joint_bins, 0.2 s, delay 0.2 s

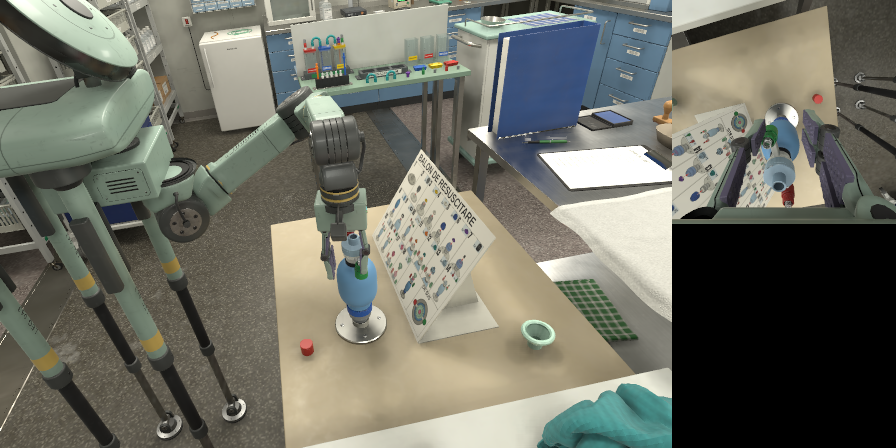R joints -20 114 72 105 61 99 12, 564 -273 267, 0 0 -100, -97 24 0, 47. Torso joints 602. Base. Camera 493 -862 767, 8 82 -57, 98 -16 -10

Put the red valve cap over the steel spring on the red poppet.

125 115 137 157 142 115 74 110 128 128 128 128
